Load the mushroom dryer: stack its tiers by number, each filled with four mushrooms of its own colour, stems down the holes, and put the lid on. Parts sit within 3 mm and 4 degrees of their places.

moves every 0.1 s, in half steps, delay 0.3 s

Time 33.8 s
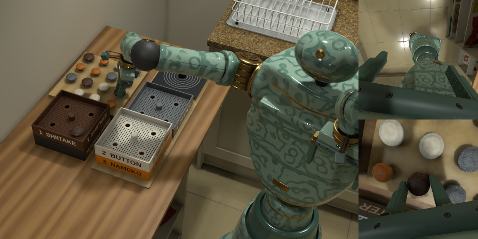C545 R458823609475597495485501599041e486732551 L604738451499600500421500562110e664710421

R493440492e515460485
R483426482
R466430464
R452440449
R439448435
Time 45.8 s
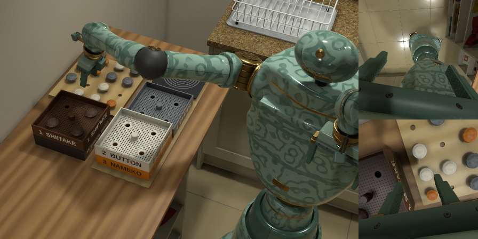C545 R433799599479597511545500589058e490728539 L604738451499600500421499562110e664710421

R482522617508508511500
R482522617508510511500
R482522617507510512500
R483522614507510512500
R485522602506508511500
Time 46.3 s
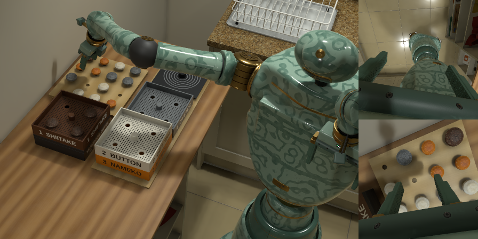C545 R428805629471594518552500585058e484737561 L604738451499600500421499562110e664710421

R486524583505506509500
R490526553504504507500
R494528526
R498518508
R498506501
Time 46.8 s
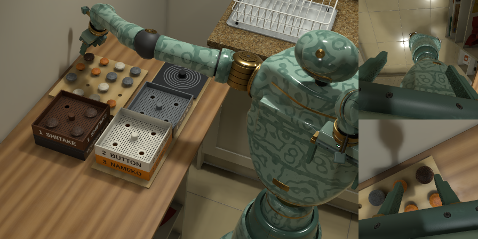C545 R424811657465590525559500581058e487748587 L604738451499600500421499562110e664710421

hold
hold
R500516500
R498532501
R496538502499502503500
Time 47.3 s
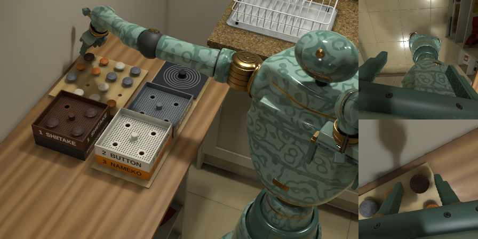C545 R423815660464589526560501580058e489752591 L604738451499600500421500562110e664710421

R496532502
R500518500500500500500
R502506499
hold
R500500500500500500481
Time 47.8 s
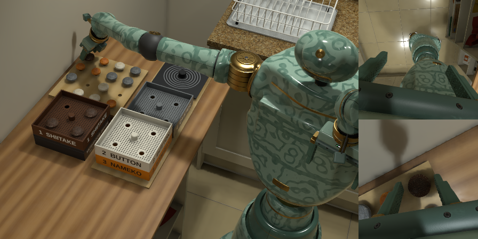C545 R423822660463589526560502580058e490756593 L604738451499600500421500562110e664710421

hold
hold
hold
R500496500
R502482499
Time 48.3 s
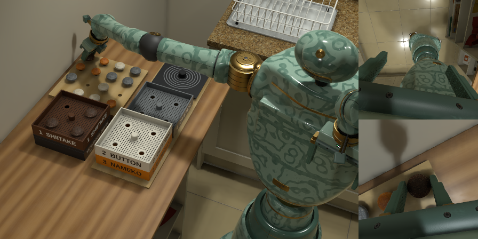C545 R423823660463589527560501580042e490756593 L604738451499600500421500562110e664710421

R500462496
R499444485
R497434470500498500500e483452457
R495438446500496500500e479446436
R494450423500492500500
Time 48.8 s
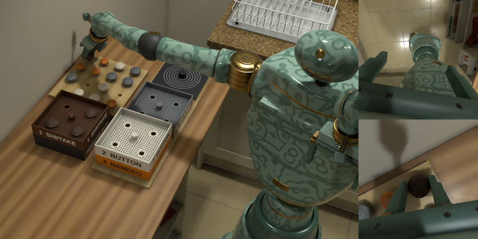C545 R423820660463589527560501580040e489754592 L603738451500600500421500562110e664710421

R491466405500490500500
R491474396500490500500
R491478391500490500500
R491478388499490498500
R491480388499490498500
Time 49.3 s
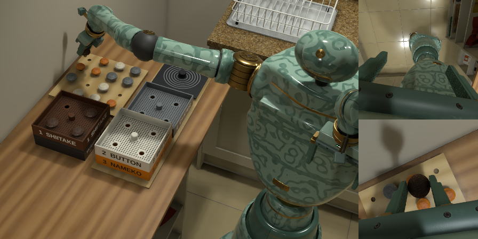C545 R421806644461589524556502583040e484742574 L604739451500600500421500562110e664710421

R491480388499490498500e515476414
R491480388499490498500e519476419
R491480391500490500500e522478424
R491482391500490500500
R491484391499490498500
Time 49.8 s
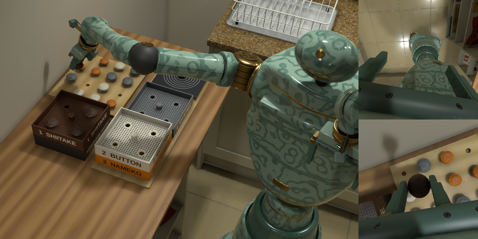C545 R419800616460589521548501588041e486735549 L604738451500600500421500562110e664710421

R492494397499490498500
R493504408500490500500
R494522430
R497536456499496498500
R498544480
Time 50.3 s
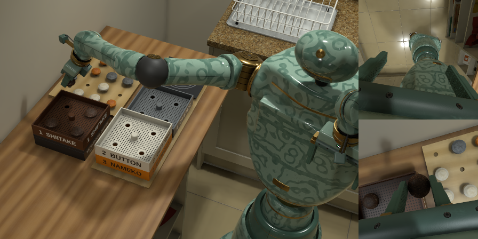C545 R417796588458589517540501591040e492732531 L604738451500600500421500562110e664710421

R499538494
R502522499
R502506499
hold
hold
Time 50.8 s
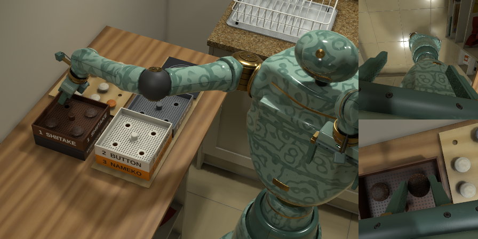C545 R416804577458589516537501593040e493737525 L603738451499600500421500562110e664710421

R497502504
R495506503
R496510502
R501514502
R503518501
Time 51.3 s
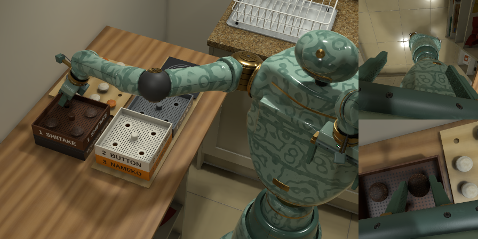C545 R416805577458589516537501593040e493738525 L604738451499600500421500562110e664710421

R501522502
R500518500
R500512500500500500510
hold
hold
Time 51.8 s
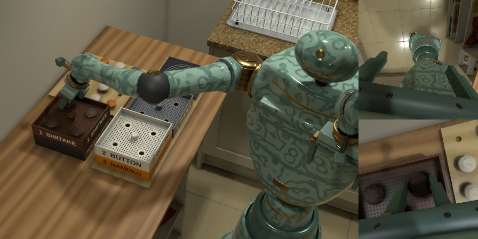C545 R415810577458589516537501593040e493740525 L604738451499600500421500562110e664710421

hold
R501496502
R501480502
R503464501e504474500
R509452495e511462494
R519448489499500498496
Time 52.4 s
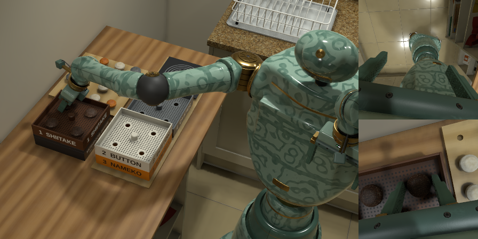C545 R415811577458589516537501593050e492741525 L604738451499600500421500562110e664710421

R541462475498500492500
R562480464495500487500
R581494451493500483500
R591498446491500480500
R598498442491500480500
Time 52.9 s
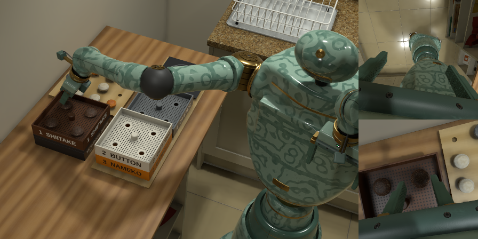C545 R420801575460590515537501593046e496733522 L604738451500600500421500562110e664710421

R598496442491498480500e554466457
R597498440493498479500e554468461
R597498440492500477500e556468465
R598498442492500477500
R598498442491500480500
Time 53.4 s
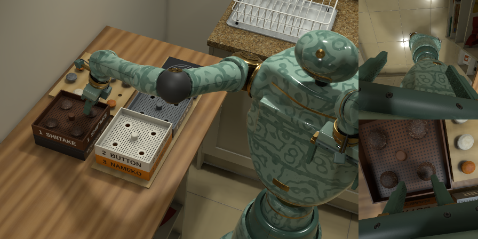C545 R442799561474596509537502593046e508725510 L604739451500600500421500562110e664710421

R595498444491500480500
R586498448492498482500
R567498461494498485500
R545498473496500489500
R522500486
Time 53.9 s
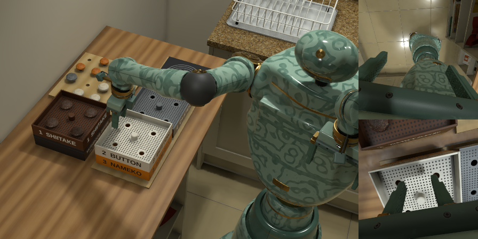C545 R467799546492600502537501593046e524718501 L604739451500600500421500562110e664710421

R509500495
hold
hold
R501514502
R501528502
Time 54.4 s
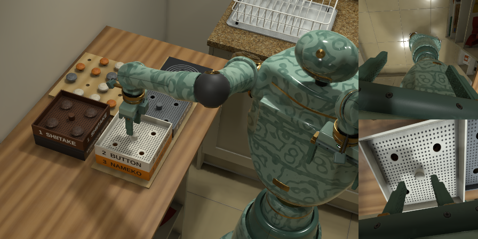C545 R477798539499600499536501593046e531716499 L604738451500600500421500562110e664710421

R501542502
R501546502e483522498
R502542504501500497500e480518502
R502530504
R501516502500500500500
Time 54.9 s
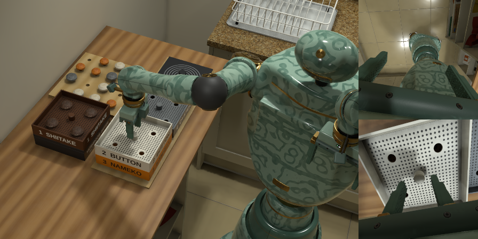C545 R478803540500600499536501593046e529719498 L604738451499600500421500562110e664710421

hold
R500500500
R500500500500500500468
hold
hold
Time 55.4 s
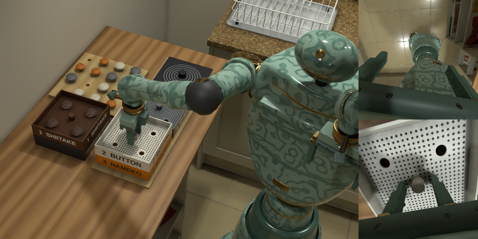C545 R478810540501600499536500593046e526722498 L604738451499600500421500562110e664710421

hold
R500496500
R501480502500500500492
R497460504
R481438511
R458426519
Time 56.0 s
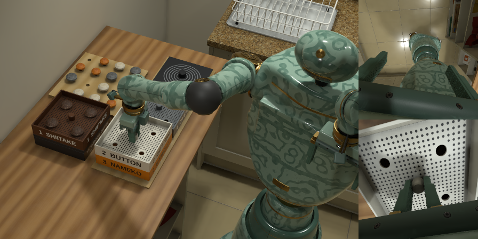C545 R478810540501600499536500593021e526722498 L604739451499600500421500562110e664710421

R431438529
R415458535
R403478539
R398488542
R396492543e424516569
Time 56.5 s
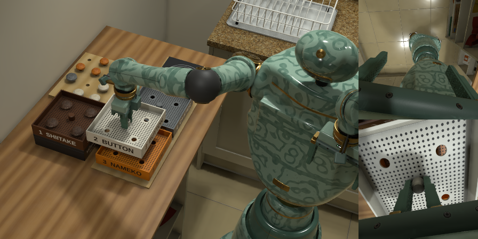C545 R470796543501600499536500593021e523716503 L604738451499600500421499562110e664710421

R395494542e428518576
R395494542e431528579
R403496539500500504500e437530580
R420504533
R439514522
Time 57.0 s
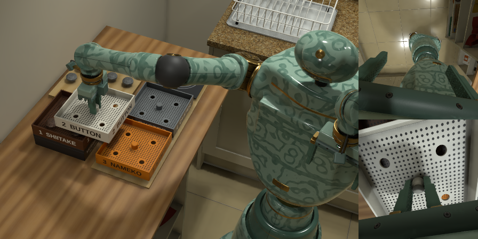C545 R443793554502600499536500593021e503719520 L604739451499600500421499562110e664710421

R466526512
R484530504
R496520500
R499506498
hold
